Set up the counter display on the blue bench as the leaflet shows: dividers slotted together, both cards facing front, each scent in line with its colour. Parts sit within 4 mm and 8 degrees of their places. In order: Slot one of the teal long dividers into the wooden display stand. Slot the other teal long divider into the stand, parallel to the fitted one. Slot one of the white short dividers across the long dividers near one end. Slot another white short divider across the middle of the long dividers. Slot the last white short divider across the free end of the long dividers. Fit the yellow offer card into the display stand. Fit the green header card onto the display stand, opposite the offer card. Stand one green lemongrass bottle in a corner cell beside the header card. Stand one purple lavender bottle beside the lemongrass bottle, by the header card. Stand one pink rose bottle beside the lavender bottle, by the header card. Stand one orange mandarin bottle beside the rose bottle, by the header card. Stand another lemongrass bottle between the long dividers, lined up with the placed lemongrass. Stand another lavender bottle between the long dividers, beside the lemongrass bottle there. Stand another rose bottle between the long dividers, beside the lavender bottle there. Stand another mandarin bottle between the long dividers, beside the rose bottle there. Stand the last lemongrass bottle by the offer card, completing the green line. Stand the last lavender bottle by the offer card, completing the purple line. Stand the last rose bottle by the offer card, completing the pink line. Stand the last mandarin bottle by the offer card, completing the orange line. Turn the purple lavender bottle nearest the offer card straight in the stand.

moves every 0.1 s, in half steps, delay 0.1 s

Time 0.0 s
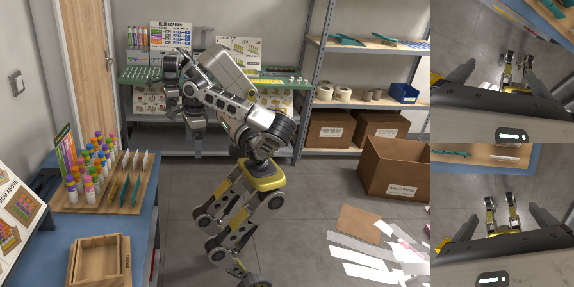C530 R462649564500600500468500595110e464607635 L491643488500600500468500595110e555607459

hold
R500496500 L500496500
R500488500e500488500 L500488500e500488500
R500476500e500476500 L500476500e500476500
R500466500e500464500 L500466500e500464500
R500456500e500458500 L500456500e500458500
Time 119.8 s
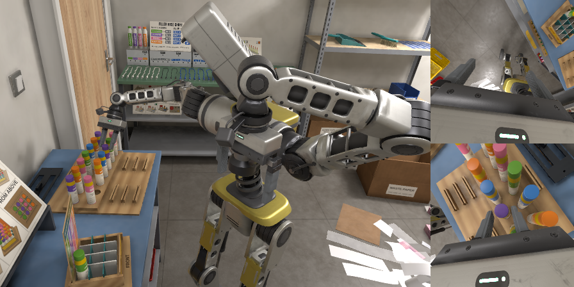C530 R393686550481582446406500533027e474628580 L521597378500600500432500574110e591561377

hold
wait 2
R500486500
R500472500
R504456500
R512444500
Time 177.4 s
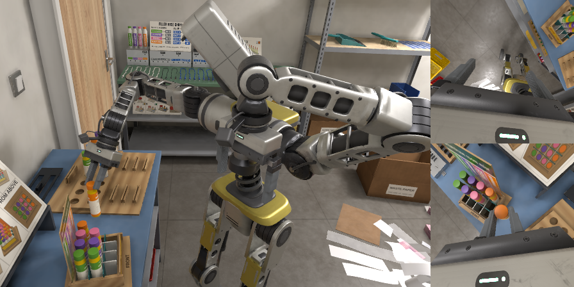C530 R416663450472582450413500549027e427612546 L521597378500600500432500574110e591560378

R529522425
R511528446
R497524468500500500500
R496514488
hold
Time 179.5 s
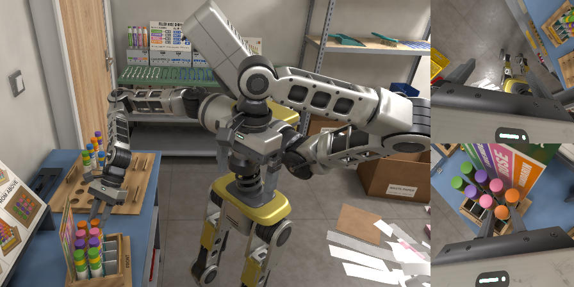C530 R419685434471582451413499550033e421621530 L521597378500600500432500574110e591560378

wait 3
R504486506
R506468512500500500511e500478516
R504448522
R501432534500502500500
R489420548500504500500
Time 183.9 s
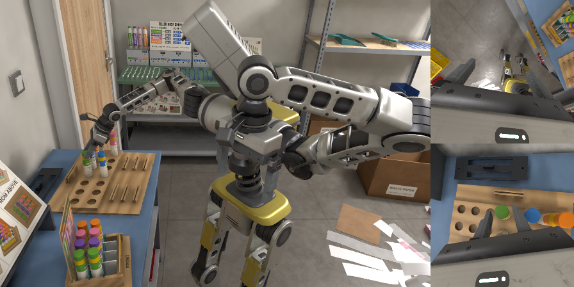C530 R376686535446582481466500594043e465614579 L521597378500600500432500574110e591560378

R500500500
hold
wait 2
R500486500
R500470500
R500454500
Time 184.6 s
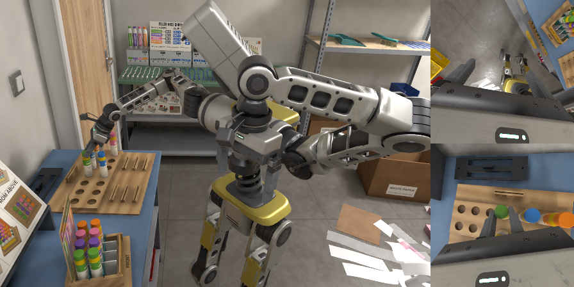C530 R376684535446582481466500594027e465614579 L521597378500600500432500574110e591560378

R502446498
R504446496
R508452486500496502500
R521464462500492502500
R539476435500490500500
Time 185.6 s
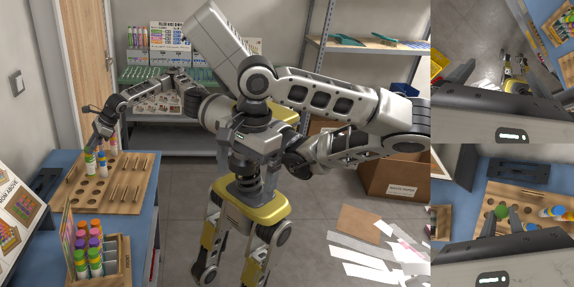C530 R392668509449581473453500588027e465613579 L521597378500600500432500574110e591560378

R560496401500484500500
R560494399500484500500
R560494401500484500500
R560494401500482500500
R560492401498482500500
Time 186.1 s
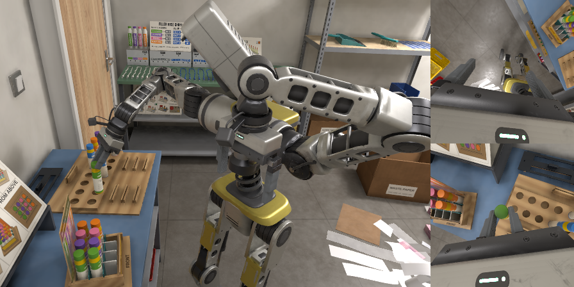C530 R408666483454582466440499580027e448612569 L521597378500600500432500574110e591560378

R560492401498480500500
R560492401500480500500
R560494401500478498500e422490404
R560492399500476498500e430486395 Le500504494
R560490401500476500500e440486391
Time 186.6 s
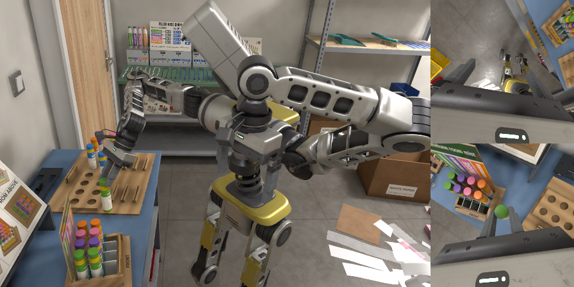C530 R423664456461582458426500567027e427609546 L521597378500600500432500574110e591560377

R562490401500476500500e450488387
R560492401498478500500e462486383
R556494401498482500500e474488377
R542500403500488500500e484500384
R526510405500492500500e494506394
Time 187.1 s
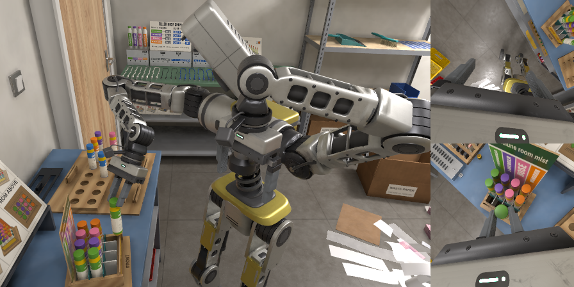C530 R439663430470582451415500552027e418607514 L521597378500600500432500574110e591561377

R506520412
R490524424
R483524446
R483518466
R490508484
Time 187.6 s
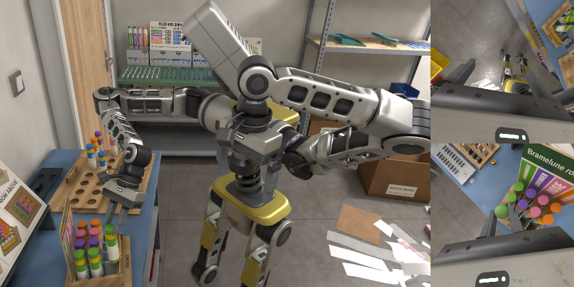C530 R438668410471582451414500550027e418610498 L521597378500600500432500574110e591561377

hold
R500500500
hold
hold
R498506500
R494514500500500498500
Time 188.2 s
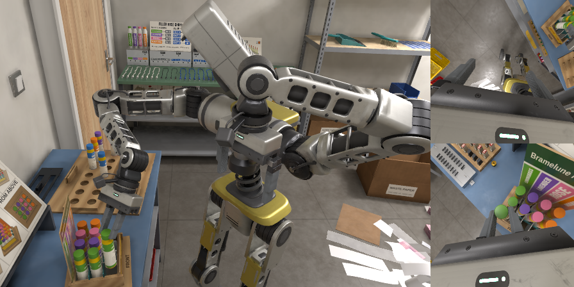C530 R437669409471582450414500550027e418611498 L521597378500600500432500574110e591561377

R496526500
R498536500
R500540500e502516494
R500542500
R500538500
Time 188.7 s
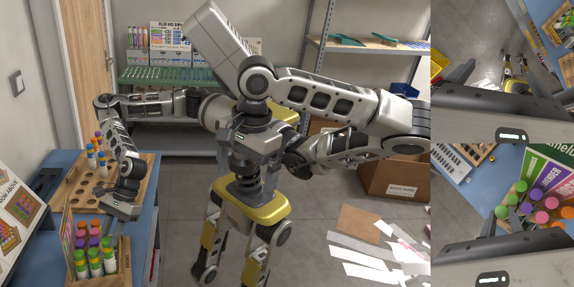C530 R436678409471582450414500550027e419615497 L521597378500600500432500574110e591561377

R500534500
R500524500
R500516500502500500510
R500508500500500500506
R500502500500500500500
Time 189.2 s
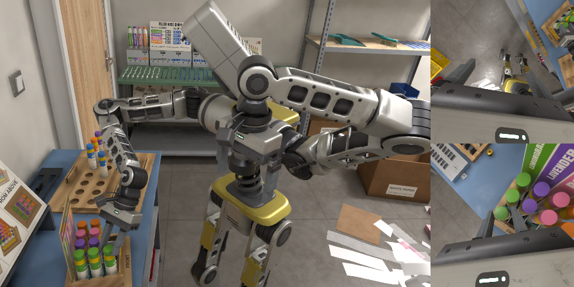C530 R436684409472582451414500550037e419619497 L521597378500600500432500574110e591561377

R500500502
hold
hold
hold
hold
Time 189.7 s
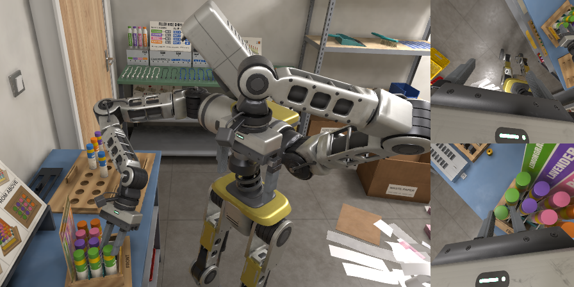C530 R436684409472582451414500550033e419619497 L521597378500600500432500574110e591561377

hold
hold
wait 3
R504486504
R506472510500500500511
R502454524
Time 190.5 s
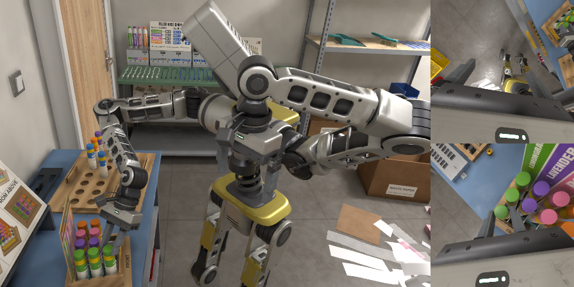C530 R437683409472582451413500550033e419618498 L521597378500600500432500574110e591561377

R493444540e491462546
R473446561500502500500e493464570
R456456579500506500500e496470596
R444464587502508500500
R442466591502512498500
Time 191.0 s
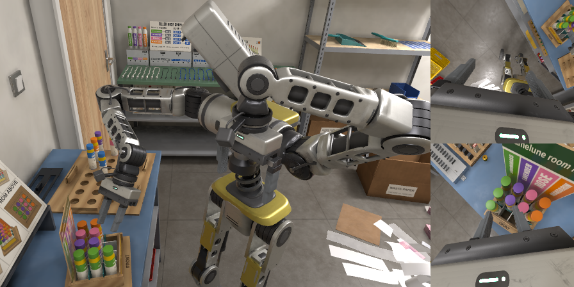C530 R431670424470582451415500553044e418609518 L521597378500600500432500574110e591561377

R442466591502514498500
R442466591502516498500
R442470593502516500500
R444474597502516500500
R448476599502516498500
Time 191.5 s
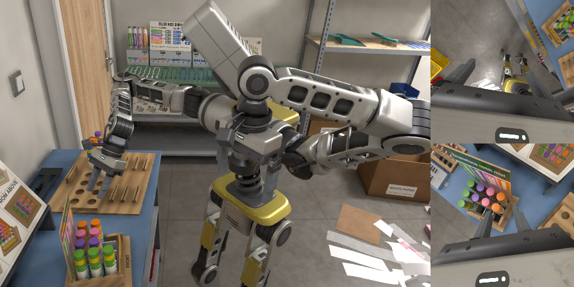C530 R416661449465583457423501563044e428609547 L521597378500600500432500574110e591561377

R448478601502518498500
R450484603502518500500
R452488605502516500500
R456492605502516498500e573520563
R458494607502518498500e571526555
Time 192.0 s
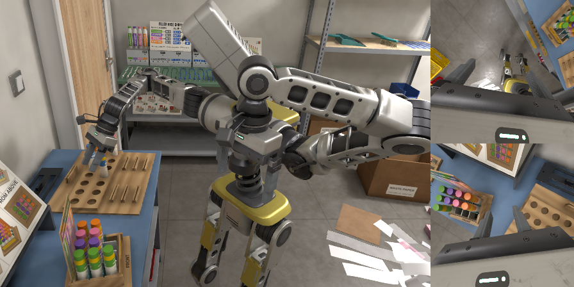C530 R403656477460584463433501574044e446612568 L521597378500600500432500574110e591561377

R460498607500518498500
R462502609502516500500
R464506611502516500500
R466508611502516498500
R470512611502516498500e552514519
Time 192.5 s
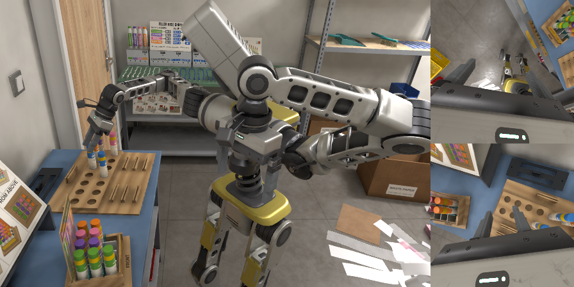C530 R393657506456585470445501584044e464616578 L521597378500600500432500574110e591561377

R472514609502516500500e550512517
R474518611502518500500e546514513
R476518610502518498500
R476518611502516498500
R476518611502516500500
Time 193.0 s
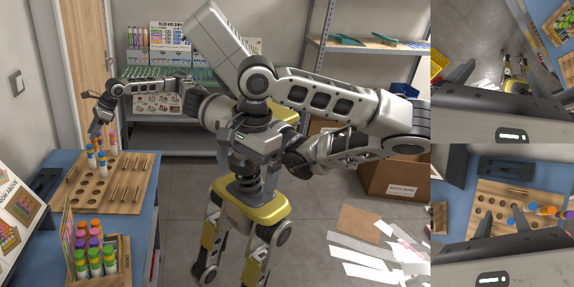C530 R386661535454586478458501591044e475619582 L521597378500600500432500574110e591561377

R476520611502516500500e520508504
R476520611502514498500e508512500
R476520611500510498500
R476522606500508500500
R480532594502506500500
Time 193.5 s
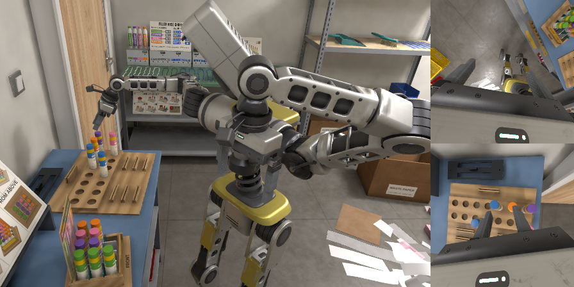C530 R380666565452586484469501595044e477621582 L521597378500600500432500574110e591561377

R484542576
R489542548
R494534522
R498518506
hold
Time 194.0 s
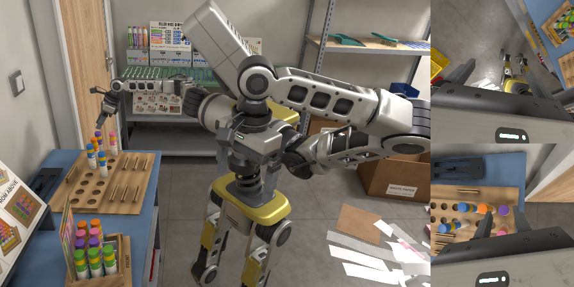C530 R377676579452587485471500596044e475623581 L521597378500600500432500574110e591561377

R500500500
hold
R500502500
R500506500
R500512500
R498522498500502502500
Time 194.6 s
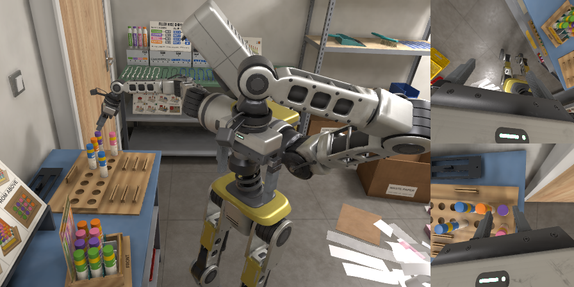C530 R377677579452587486471500596044e475623581 L521597378500600500432500574110e591561377

R496530498e498518496
R496534500e494516496
R496532500
R498526498
R500516498
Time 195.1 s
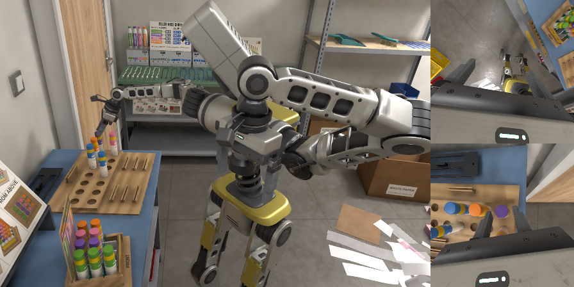C530 R376685579451586486472500596044e473626580 L521597378500600500432500574110e591561377

R500508500
hold
hold
R500500500500500500479
hold
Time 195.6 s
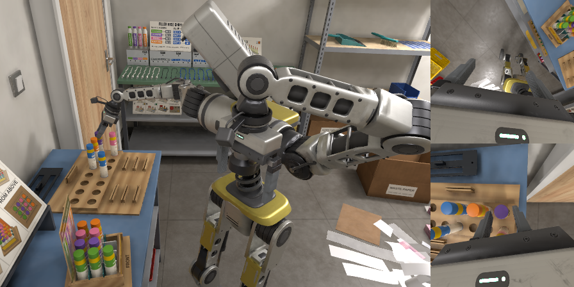C530 R376686579451586486472500596027e473626580 L521597378500600500432500574110e591561377

hold
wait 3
R500486500
R500472500
R500454500
R502440500
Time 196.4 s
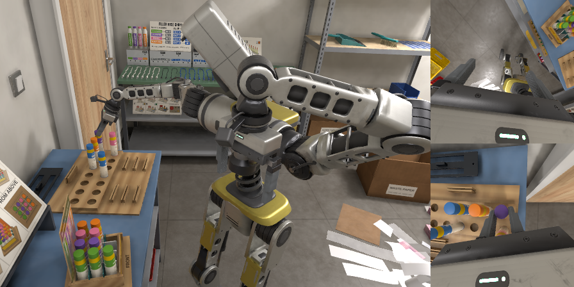C530 R376682579451586486472500596027e474624580 L521597378500600500432500574110e591561377

R504418500500498500500
R508400500500496500500
R510392494500492500500e504482504
R510396488500490500500e500484502
R513418466500488500500e502486502
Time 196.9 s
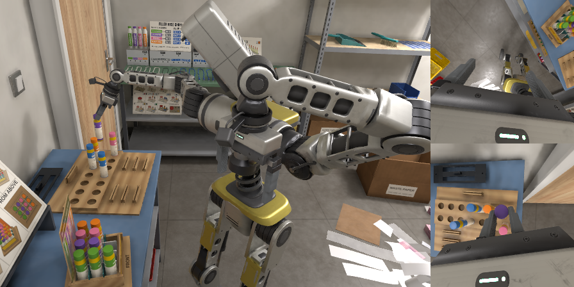C530 R378658578452586484468499595027e475619582 L521597378500600500432500574110e591561377

R517444442500486500500e504490502
R520472416500486500500e508498502
R522494398498486500500e508500502
R524506387498484500500e502502500
R524508387500484500500e494502498
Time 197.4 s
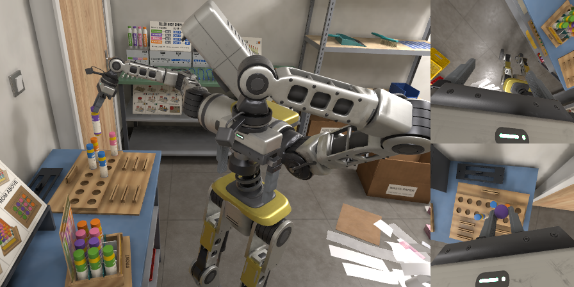C530 R383648558454586479457500590027e477618582 L521597378500600500432500574110e591561377

R524508388500486500500
R524508388498486500500
R524508387498484498500
R524508387500484498500e466494493
R524508387500486500500e454496485
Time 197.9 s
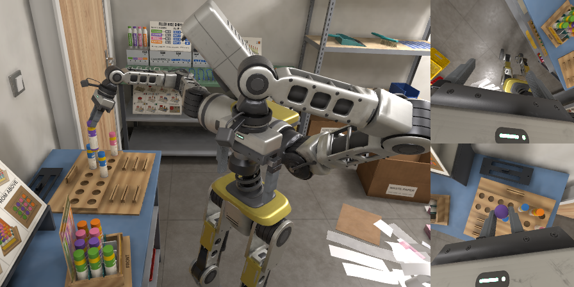C530 R389651528458587472445500583027e471616581 L521597378500600500432500574110e591561377

R524506387500488500500e452496485
R528506389500488500500
R530508389498486500500
R534510391498486500500
R536508391500486500500
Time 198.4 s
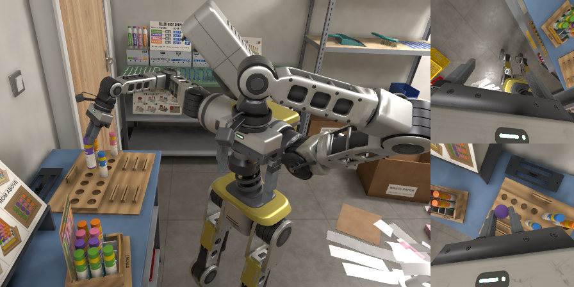C530 R396653498462586467435500576027e456613574 L521597378500600500432500574110e591561377

R538508393500486500500
R542508395500486500500
R548510397500484500500
R554510399500484500500
R558512403500484500500
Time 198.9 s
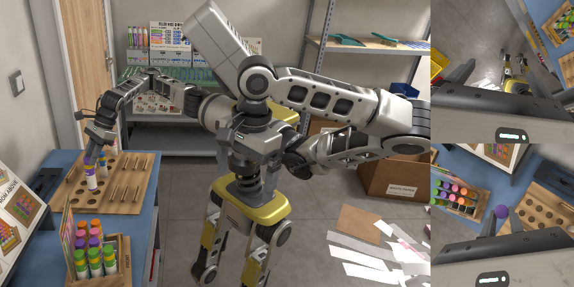C530 R407655470466587463426499567027e437610559 L521597378500600500432500574110e591561377

R564512407498482500500e442490423 Le500500500
R572512411498482500500e446490419
R578512416500482500500e452488411
R582514420500486498500e456492401
R578514422500490500500
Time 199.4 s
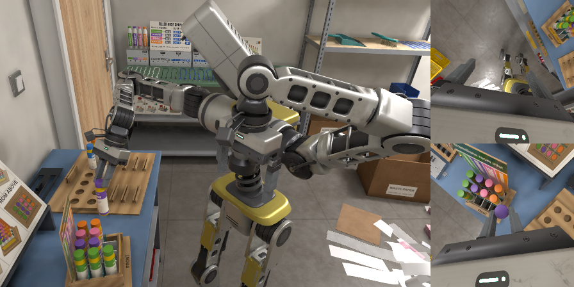C530 R426659446472587459416499555027e423607536 L521597378500600500432500574110e591561377

R564520421500492500500
R544528417
R518532420
R499534428
R487528448
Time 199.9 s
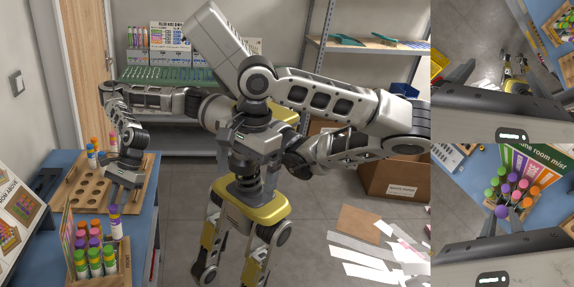C530 R437666425474587458414499551027e417611510 L521597378500600500432500574110e591561377

R485518466
R490508484
hold
hold
hold
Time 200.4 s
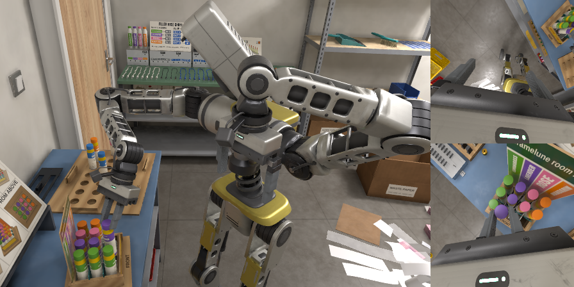C530 R435669418474587457414500551027e418612506 L521597378500600500432500574110e591561377

R496506500498498500500
R494514498498498502500
R496526500
R500534500e500510498
R500540500
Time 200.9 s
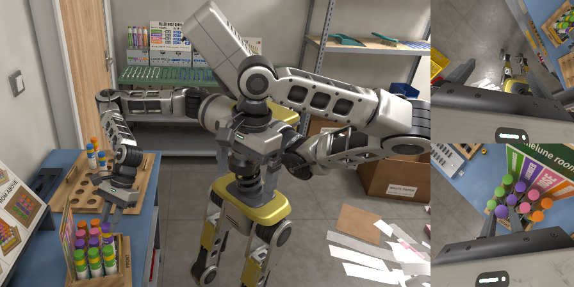C530 R434674418474586456413499550027e418614506 L521597378500600500432500574110e591561377

R500542500
R500540500
R500534500
R500524500
R500516500500500500510
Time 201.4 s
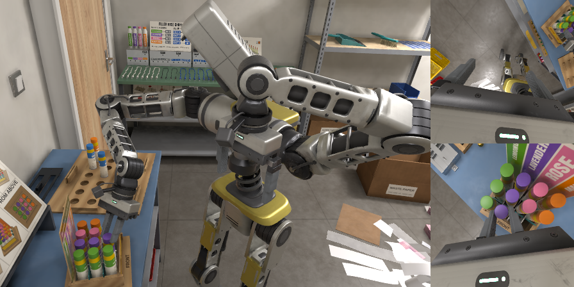C530 R434684418474586456413499550027e418619505 L521597378500600500432500574110e591561377

R500508500500500500506
hold
hold
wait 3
R502486506
R504470512500500500511
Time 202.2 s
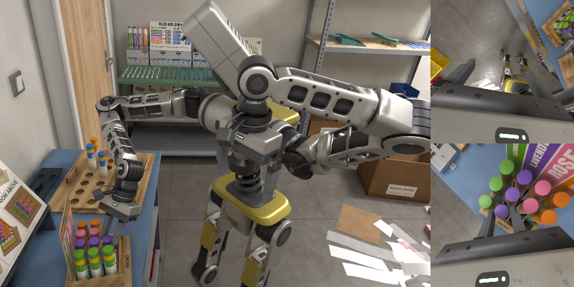C530 R434685418474586456413499550033e418619506 L521597378500600500432500574110e591561377

R500452522
R495442536
R475446561e501462572
R456456577500502500500
R444462587500504498500
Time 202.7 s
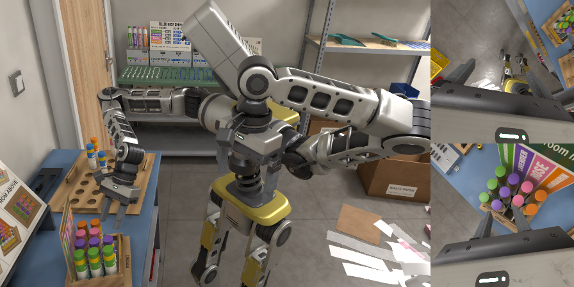C530 R431672429474586456414499550044e418612522 L521597378500600500432500574110e591561377

R440464591500506498500
R442466593500508500500
R444466593502510500500
R446470595502510500500
R446474599500510500500
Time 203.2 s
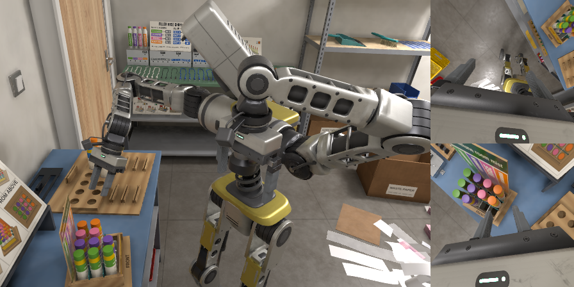C530 R416662453472586458417500556044e430610551 L521597378500600500432500574110e591561377

R450478601500510500500
R454480603500510500500
R458484605502508500500e579512568
R462488609502508500500e579518560
R466492609500510500500
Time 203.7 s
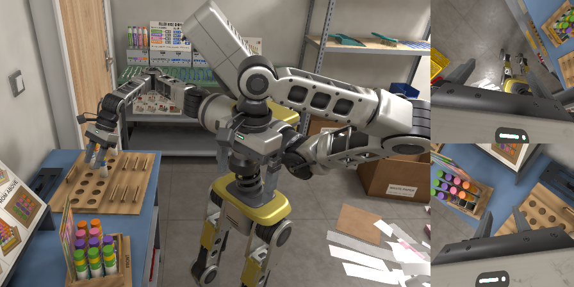C530 R404657481468586461422500563044e450612571 L521597378500600500432500574110e591561377

R470498611500510500500
R472502613502510500500
R476504613502510500500
R480508612500510500500e571516525
R484512612500508500500e564516519
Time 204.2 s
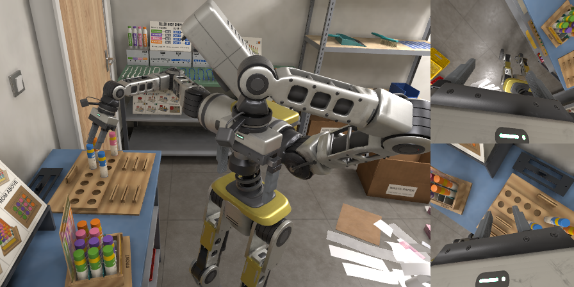C530 R397657511465586464428500569044e471616581 L521597378500600500432500574110e591561377

R488516612500508500500e558516513
R492518612502508500500e556514511
R494520612502510500500
R494520614500510500500
R494520614500508500500
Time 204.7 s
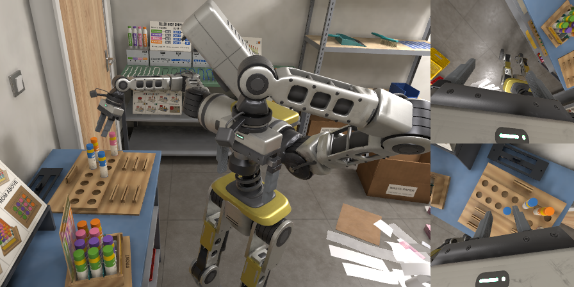C530 R395661541462586467434500575044e484619583 L521597378500600500432500574110e591561377

R496522612500508500500
R496522610502508500500e516512500
R494524608502508500500e504516498
R494534598500508500500
R496544582500506500500
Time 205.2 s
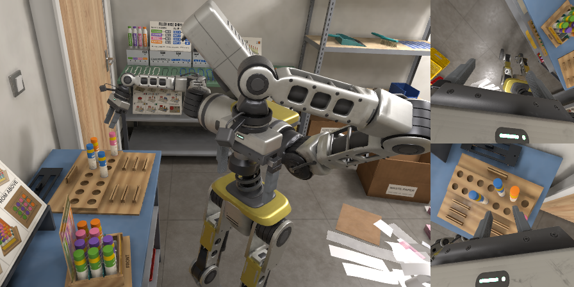C530 R394667570460586469439500579044e487622583 L521597378500600500432500574110e591561377

R497544550502504500500
R498534522
R500518506502502500500
R500506502500502500500
hold
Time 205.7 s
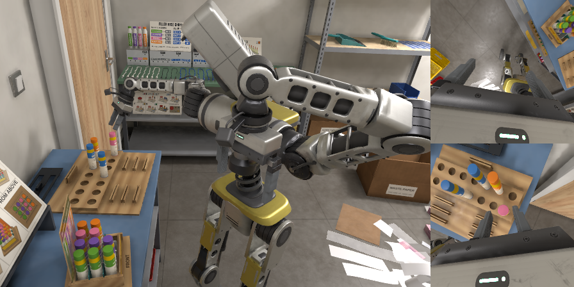C530 R393676580459586471442500581044e486624582 L521597378500600500432500574110e591561377

hold
R498510498
R498520496
R496534496
R494542498
